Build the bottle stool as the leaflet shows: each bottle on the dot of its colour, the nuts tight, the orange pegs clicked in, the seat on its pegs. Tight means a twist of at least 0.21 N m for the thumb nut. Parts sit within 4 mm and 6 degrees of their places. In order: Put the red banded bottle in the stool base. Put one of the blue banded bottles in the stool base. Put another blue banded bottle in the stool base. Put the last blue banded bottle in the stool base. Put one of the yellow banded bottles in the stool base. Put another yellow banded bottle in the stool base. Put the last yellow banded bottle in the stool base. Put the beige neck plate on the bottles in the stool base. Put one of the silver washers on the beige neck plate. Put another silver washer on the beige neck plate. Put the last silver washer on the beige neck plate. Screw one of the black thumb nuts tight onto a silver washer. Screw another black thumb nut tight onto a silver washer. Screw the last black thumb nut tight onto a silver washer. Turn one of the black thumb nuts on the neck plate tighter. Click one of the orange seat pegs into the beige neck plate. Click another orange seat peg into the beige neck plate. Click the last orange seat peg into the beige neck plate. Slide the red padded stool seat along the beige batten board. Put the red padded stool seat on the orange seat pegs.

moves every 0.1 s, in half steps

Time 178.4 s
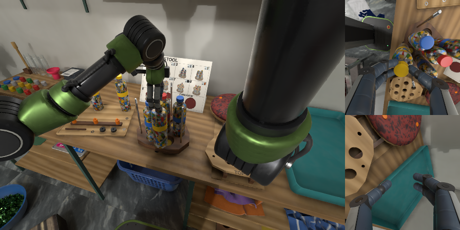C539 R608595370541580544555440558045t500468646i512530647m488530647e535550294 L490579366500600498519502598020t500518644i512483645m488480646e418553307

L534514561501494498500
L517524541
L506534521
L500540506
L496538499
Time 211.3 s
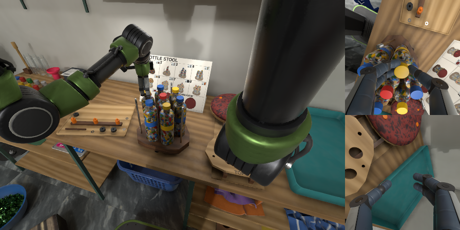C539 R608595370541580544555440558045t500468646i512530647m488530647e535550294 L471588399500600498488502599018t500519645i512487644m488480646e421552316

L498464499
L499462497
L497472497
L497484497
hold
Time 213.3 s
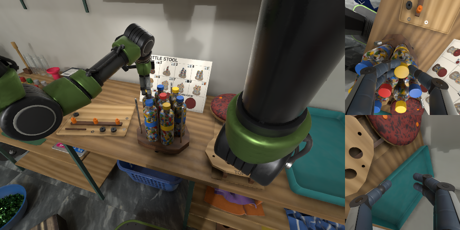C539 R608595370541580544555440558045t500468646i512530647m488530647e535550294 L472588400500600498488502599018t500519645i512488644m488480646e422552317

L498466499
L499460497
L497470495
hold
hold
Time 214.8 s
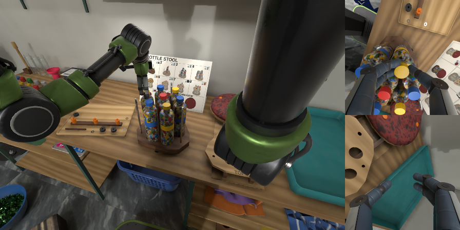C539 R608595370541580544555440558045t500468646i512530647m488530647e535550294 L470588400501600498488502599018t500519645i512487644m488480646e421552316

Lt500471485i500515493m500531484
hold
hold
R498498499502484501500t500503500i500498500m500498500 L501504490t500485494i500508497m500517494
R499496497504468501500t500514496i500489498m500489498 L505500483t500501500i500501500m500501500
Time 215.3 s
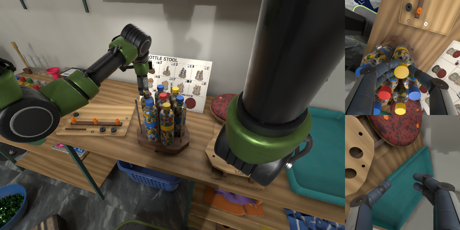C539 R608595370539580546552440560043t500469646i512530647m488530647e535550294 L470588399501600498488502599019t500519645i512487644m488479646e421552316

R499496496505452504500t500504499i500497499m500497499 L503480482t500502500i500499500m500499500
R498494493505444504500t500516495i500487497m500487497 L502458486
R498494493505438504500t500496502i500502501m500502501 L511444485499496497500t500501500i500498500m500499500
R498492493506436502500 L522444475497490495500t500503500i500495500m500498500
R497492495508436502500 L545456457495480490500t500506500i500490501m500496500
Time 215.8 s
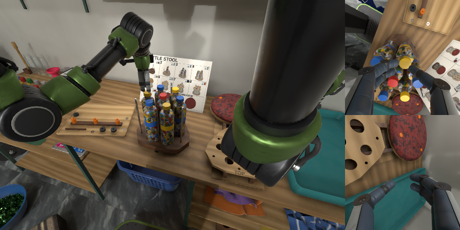C539 R608594370513578561524438575033t500475645i512525646m488525646e538550294 L474580395503600497485503599025t500523645i512484644m488477646e422552316

R497494495507436504500 L564468440492470485500t500505501i500490502
R497494497507436504500 L580478424489460480500t500504501m500498501
R497492497505436504500 L587484416488452477500i500496501
R497492497505436504500 L589488415487446473500t500501500
R497492497505436504500 L587492416485442472500i500498500
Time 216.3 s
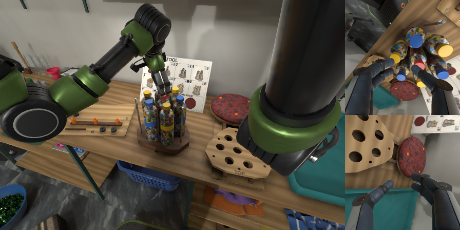C539 R607593369479575563489434574036t500473646i512526646m488526646e545547296 L492576379521598494454515588036t500527646i512475646m488474647e426551316

R495492496507436504500 L581498420484442472500
R494492498507436504500 L578502424484442472500
R496492499508436502500 L573506426486442471500
R496492499506436502500 L570508430486442471500m500499500
R494492498506436502500 L567510433484442470500
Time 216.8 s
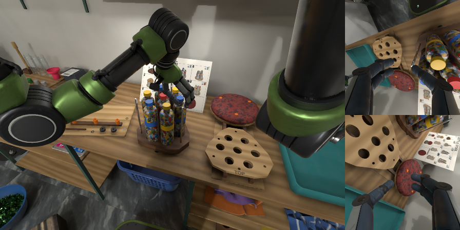C539 R605591369449571549458430557036t500473646i512526646m488526646e554542302 L510576362543590498427536558037t500527645i512473646m488474647e429551313

R494492500505436504500 L564510434484442470500
R494492500507436504500 L561512437484442470500
R496492501507438504500 L561514439486442471500
R494492500508438502500 L558518442486442471500
R494492500506436502500 L555520444486442471500
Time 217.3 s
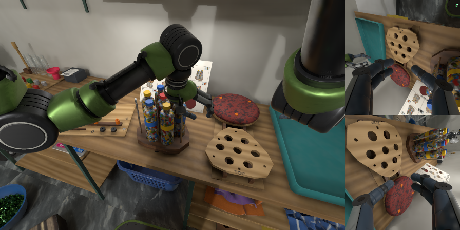C539 R604590369429567522439426528036t500473646i512526646m488526646e563535309 L525580349560579512420558518037t500527645i512473646m488473647e428551310

R493492502506436502500 L550522446484442470500
R493492502505436504500 L548524448484442470500
R493492502507438504500 L542528452484442470500
R493494502508438502500 L538530459485444472500
R494494500506446502500 L527530468487450475500
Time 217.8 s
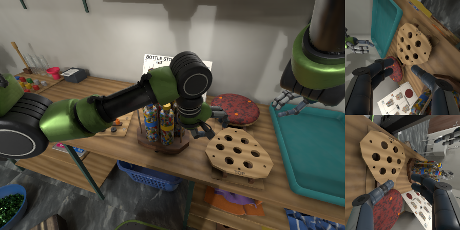C539 R603589369424564489436423493036t500473646i512526646m488526646e568527318 L535586339566568532435573478037t500527645i512473646m488473647e427552306

R496496501504456501500 L517526478489460480500
R496496499502472501500 L506518487494474486500
hold
hold
hold
hold
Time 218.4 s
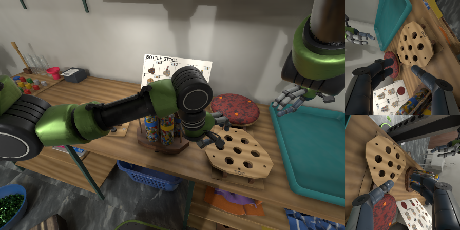C539 R603589369427564478438423482036t500473646i512526646m488526646e569524321 L537589338566564540445577467037t500527645i512473646m488473647e426552305

R496498499 L498498499
hold
R494498500
hold
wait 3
R497504497e504504501 L499506497e504506501
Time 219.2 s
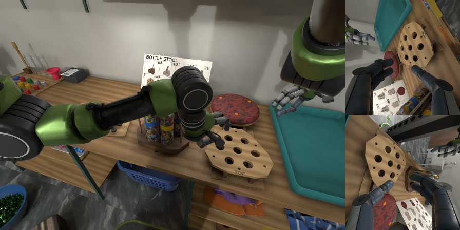C539 R603589369427564478438423482036t500473646i512526646m488526646e569525321 L537589338566564540445577467037t500527645i512473646m488473647e426552305

R497516497e504516501 L499518497e504518501
R497532497e504530501 L498532499e504534501
R498544499e503540503 L496546499e502544501
R498556499e505544504 L496558499e500550500
R498558499e505546504 L496560499e500552500
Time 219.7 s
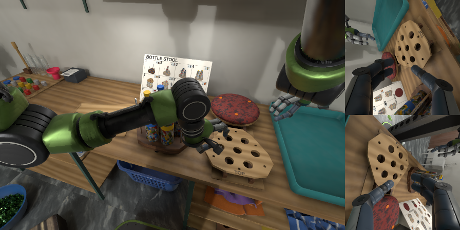C539 R603597369427564478438423482036t500473646i512526646m488526646e569531321 L537597338566564540445577467037t500527645i512473646m488473647e426559305

R496558499e503548503 L499558497e502552501
R496552499e504550501 L499554497e502552501
R497550497e502550501 L497552497e502552501
R497548497e502550501 L496550499e502552501
R497548497e502548501 L496548499e502552501
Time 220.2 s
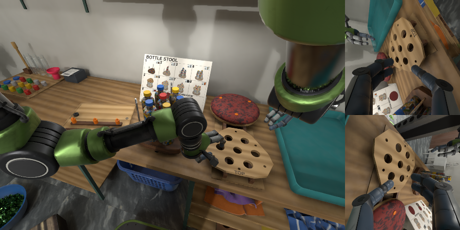C539 R603609369427564478438423482036t500473646i512526646m488526646e569543322 L537609338566564540445577467037t500527645i512473646m488473647e426571305

R498546499e504548501 L498548499e504550501
R498548499e504548501 L498548499e504550501
R498550499e503548503 L498550499e504552501
R497550497e502550501 L498552499e502552501
R497548497e502550501 L499550497e502552501
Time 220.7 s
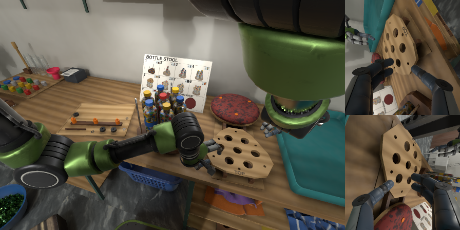C539 R603621369427564478438423482036t500473646i512526646m488526646e569554322 L537620338566564540445577467037t500527645i512473646m488473647e426582305

R497540497e500550500 L497542497e504550501
R498528499e500544500 L497528497e504544501
L498514499
L498504499
hold
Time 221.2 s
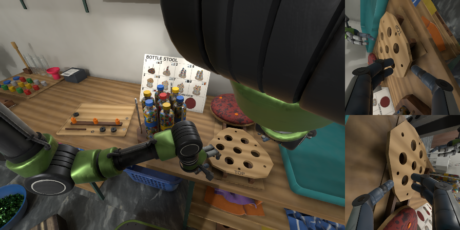C539 R603626369427564478438423482036t500473646i512526646m488526646e569563321 L537626338566564540445577467037t500527645i512473646m488473647e426590305

hold
R497502497 L498504499
R495518496 L504518501
R494536494 L510536503
R492550493 L513550506
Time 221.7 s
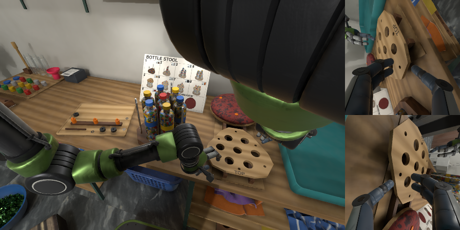C539 R602631368426564478439423482036t500473646i512526646m488526646e569562322 L538630338566564540445577467037t500527645i512473646m488473647e426590306

R488552492 L517554507
R480540492 L524542512
R470524489 L527526515
R464510487 L528512517
R462504486 L526504517
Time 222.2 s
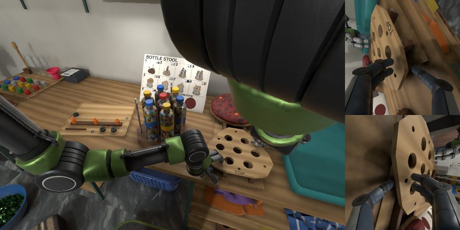C539 R597638367427564478438423482036t500473646i512526646m488526646e566566320 L544638341566564540445577467037t500527645i512473646m488473647e432589307

R473500492 L519500512
hold
R494498498
Rt500504500i500496500m500496500 Lt500496500i500504500m500505500
Rt500512500i500488500m500488500 Lt500488500i500511500m500513500
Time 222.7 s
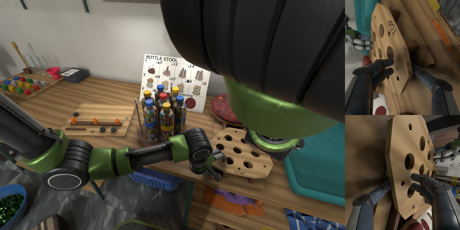C539 R595638366427564478438423482033t500475646i512524646m488524646e563569318 L546638343566564540445577467033t500526645i512475646m488475647e435588308

Rt500512500 Lt500488500i500511500
Rt500506500i500496500m500496500 Lt500490500i500511500m500507500
Rt500507496i500497498m500497498 Lt500494496i500503498m500504497
Rt500520490i500487494m500487494 Lt500481490i500511495m500514493
Rt500530482i500478489m500478489 Lt500471482i500520489m500523488
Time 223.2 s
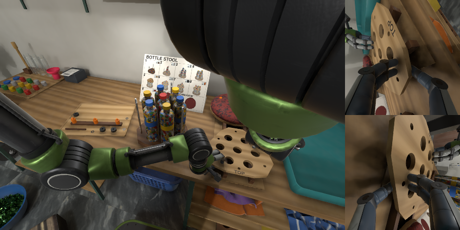C539 R595638366426564478439423482018t500483644i512518646m488518646e563569318 L546638343566563540446577467017t500517644i512483646m488483646e434588308

Rt500528484i500477489m500477489 Li500521490
Rt500529484i500474489m500475489 Lt500471484i500524490m500525489
Rt500527485i500474489m500474489 Lt500472485i500524490
hold
hold
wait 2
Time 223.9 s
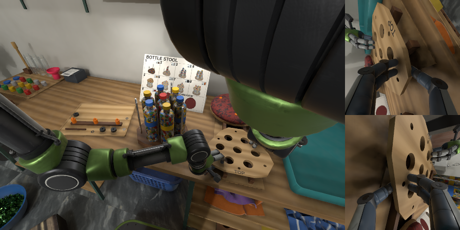C539 R595638366425562477441421483016t500485643i512518645m488518646e564567319 L546638343568561541448579468016t500516643i512483645m488483646e433588307

R504500501 L494500498
hold
hold
R504498501 L494500498496500507500
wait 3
R504492501 L495494496
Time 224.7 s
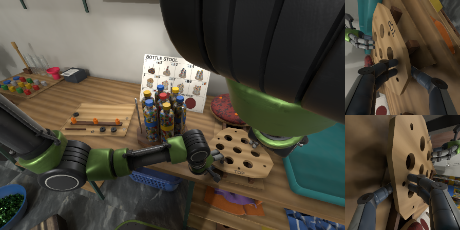C539 R595638366424561477441421483016t500485643i512518646m488518646e565567319 L546638343568561541448579468016t500516643i512483645m488483646e433588307

R504482501t500526486i500473488m500474488e493494496 L495484496e511482504
R504470501e493478496 L495472496e511468504
R504454501e493464496 L494458498e511454504
R502442501e492460493 L494446498i500525488m500526488e511448504
R502434501e492458493 L494438498e511446504
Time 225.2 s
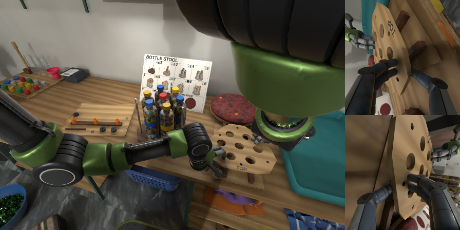C539 R595630366424561477441421483016t500485643i512518646m488518646e564561319 L546630343568561541448579467016t500516643i512483645m488483646e433582307

R502436501e492458493 L495438496e511444504
R502440501e493456496 L495442496e511446504
R504444501e493456496 L495446496e511446504
R504448501e495456496 L494450498e511446504
R502448501e493456496 L494450498e511446504
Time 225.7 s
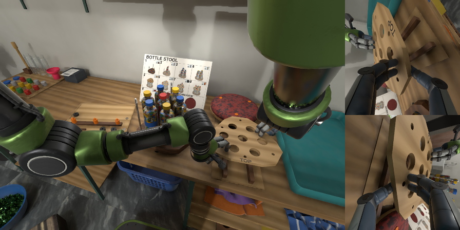C539 R595618366424561477441421483016t500485643i512518646m488518646e564550319 L546618343568562541448579467016t500516643i512483645m488483646e433571307

R502446501e493456496 L492448498e511446504
R502448501e495454496 L493450496e511446504
R502444501e493456496 L495446496t500473486e511446504
R503444503e495456496 L495448496e511446504
R503446503e495456496 L494448498e511446504
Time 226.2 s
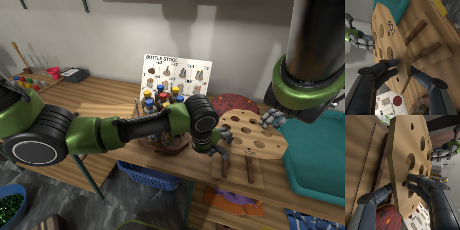C539 R595606366424561477441421483016t500485643i512518646m488518646e564539319 L546606343568562541448579467016t500516644i512483645m488483646e433560307

R502448501t500526487i500473487e495456496 L494450498e511446504
R502446501e493456496 L494448498e511446504
R502446501e493456496 L495448496e511446504
R502448501e495454496 L495450496e511446504
R502456501e496452499 L495460496e511446504
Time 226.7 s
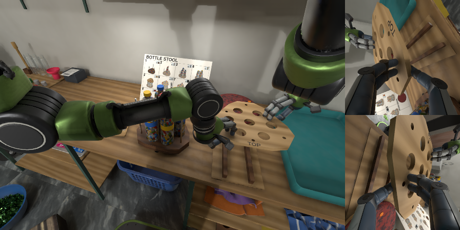C539 R595596366424561477441421483016t500484644i512518646m488517646e564528319 L546595343567562541448579467015t500516644i512483645m488483646e433549307

R502468501e498462499 L495472496e511456504
hold
L492494498
hold
hold
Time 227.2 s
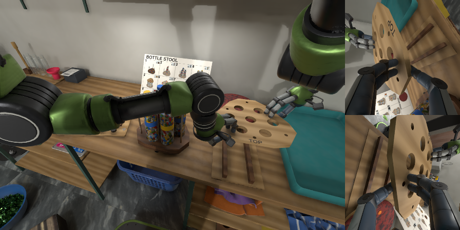C539 R595593366424561477441421483016t500484644i512518645m488517645e565522319 L546593343568562541448579467015t500516644i512483645m488483646e433544307

R502492501 L495494496
R499474502504500493500 L492476498
R497452503 L487454500498502508500
R486434510506500494500 L476436509
R471426518506502494500 L461430517
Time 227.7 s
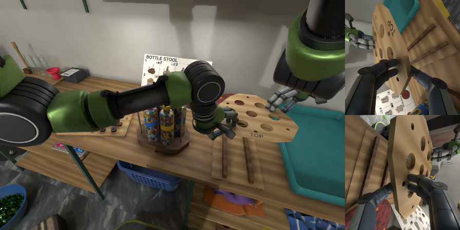C539 R594586367424561478441421483016t500484644i512518645m488517645e563524318 L545585344568562540447579468015t500516644i512483645m488483646e432544307

R451430531 L442436530500502506500
R433442540 L424446542
R418458550504502493500 L409462551500504506500
R408472555506502494500 L399478557
R404484558 L396490560500502508500
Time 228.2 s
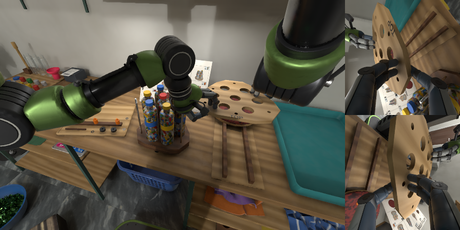C539 R577576376424562480441421483016t500484644i512518645m488517645e554528318 L528576355569561540447579470015t500516644i512483645m488484646e422546307

R403490558 L396496560
R403494558504502493500 L396498560500502508500
R403496558 L394500559
R403496558506502494500 L394500559
R403496558 L396500560500502508500
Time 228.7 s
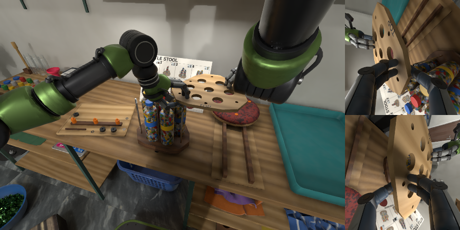C539 R556576389423562482441421483016t500484644i512518645m488517645e545530321 L507576368569561539446579471015t500516644i512483645m488484646e410546302

R404494558 L396500558
R408494555 L401500555
R423496547506502494500t500525487i500473487m500474487 L417500545500500508500
R441496534 L435500534
R467496519 L461500519
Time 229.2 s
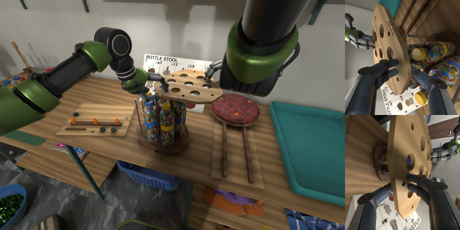C539 R539576400423562484440421483016t500484644i512518645m488517645e539530326 L489576379569560539446580473015t500516644i512483645m488484646e406546297

R485496508
L492500500
hold
hold
R480498498 L474502496
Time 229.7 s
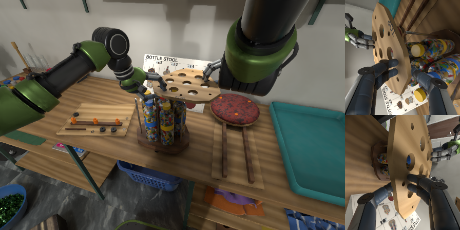C539 R538576400423562484441421483016t500484644i512518645m488517645e538530326 L488576380569560540446580473015t500516644i512483645m488484646e406546297

R456500495 L450502493
R429502493 L423504491
R413500490 L409504489
R407502488 L401504488
R411504489 L405506489
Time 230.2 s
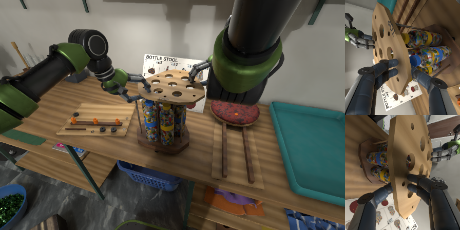C539 R522577399423562484440421483016t500484644i512518645m488517645e531533322 L472577379569560539446580473015t500516644i512483645m488484646e402545288

R427512492 L421514490
R447520494 L442522492
R471530497 L466532496
R488536498 L482538497
R499534497 L493536496
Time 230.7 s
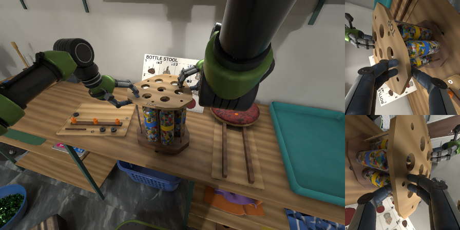C539 R512583398423562484441421483016t500484644i512518645m488517645e527535320 L462583378569560539446580473015t500516644i512483645m488484646e402543281

R501526498 L497530497
R503522499 L497524497
R503518499 L497520497
R503512499 L497514497
hold
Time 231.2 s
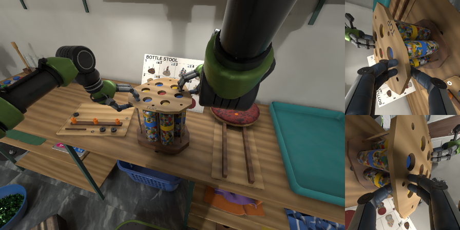C539 R512586398423561484441421483016t500484644i512518645m488517645e527535320 L462587378569560540446580473015t500515644i512482645m488483646e402543280

Lt500475487i500526488m500527488
Lt500473484i500524490m500526489
hold
R501504498t500528484i500475490m500476490 L499508497
R501492498 L499496497
R501480498 L498484499
R500482500 L498488499
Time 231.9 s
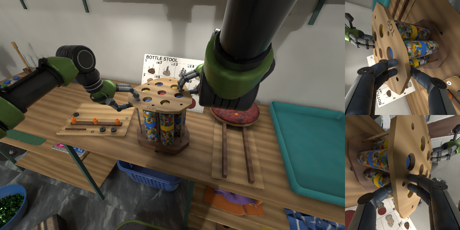C539 R512586398423561484441421483016t500484644i512518645m488517645e527535320 L462586378569560540446580473015t500515644i512482645m488483646e402543280

R500494500 L498498499
R501510498 L497512497
R501516498 L497518497
R500514500 L498514499
L498510499
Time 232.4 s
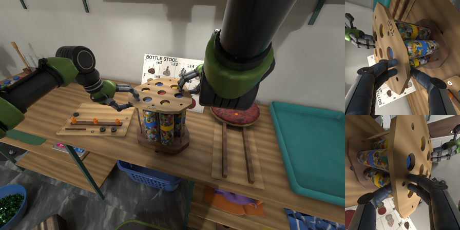C539 R512586399423561484441421483016t500485644i512518645m488517646e527535320 L462587378569560540446580474015t500514644i512482645m488483646e402543280

R500506500
hold
hold
R500490500 L499494497
R501478498 L499484497
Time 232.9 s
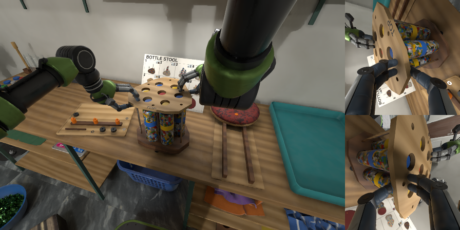C539 R512586399423561484441421483016t500485644i512518645m488517646e527535321 L462586378569560540446580473015t500515644i512482645m488483646e402543280

R501482496 L499486496
R500496492 L497498491
R499512489 L497512489
R500516492 L499518491
R501514496 L499516496
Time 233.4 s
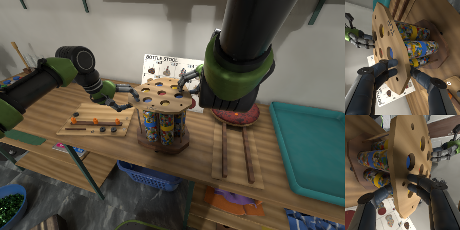C539 R512586398423561484441421483016t500485644i512518645m488517646e527536319 L462587377569560540446580474015t500514644i512482645m488483646e401543279

L499510497
hold
hold
R501490498 L499496497
R500480500 L499484497
R497482501 L496486499
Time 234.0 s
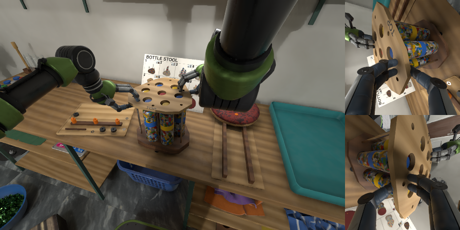C539 R513586398423561484441421483016t500485644i512518645m488517646e527536319 L462586377569560540446580473015t500515644i512482645m488483646e401543280

R496496501 L494498500
R496510499 L494512498
R499516497 L497518497
R501512498 L497514497
R501512498
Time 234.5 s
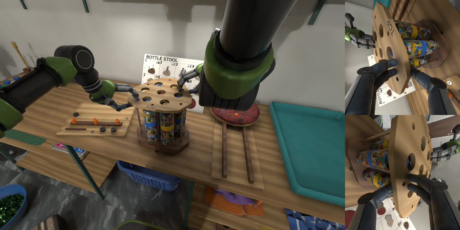C539 R512586398422561484441421483016t500485644i512519645m488517646e527535320 L462586378570560540447580474015t500514644i512482645m488482646e402543279

L498514499
hold
hold
R499496497 L499498497
R501484498 L501486498
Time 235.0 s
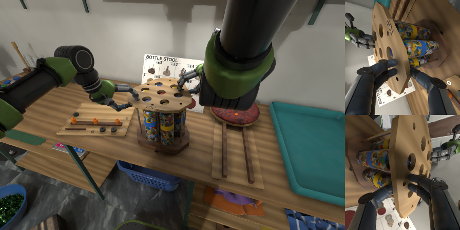C539 R512586398422561484441421484016t500486644i512519646m488518646e527535320 L462586378569560540446580473015t500514644i512482645m488482646e402543280

R504488499 L503490499
R506496500 L504498499
R505510497 L504512495
R503516497 L502518494
R501512496 L499514496
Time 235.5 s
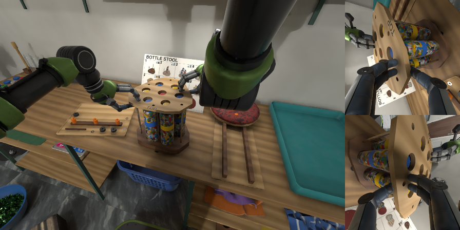C539 R513587398422561484441421483016t500485644i512518645m488518646e527535320 L463587378569560540446580473015t500514644i512482645m488483646e401543280

L499510497
hold
hold
R501494498 L499498497
R500484500 L499488497
R496480501 L494486500
